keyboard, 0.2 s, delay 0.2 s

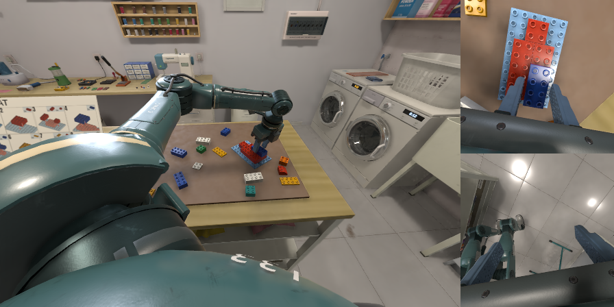R 485 228 -183, 0 100 0, 71 0 -71, 110. L 122 395 491, -14 97 19, 82 1 57, 40. Base. Head 45 41. Camera 457, 0 66 75, 100 0 0

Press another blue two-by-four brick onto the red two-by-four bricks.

L> a22 r7 s10 k1 e8 l1 z22
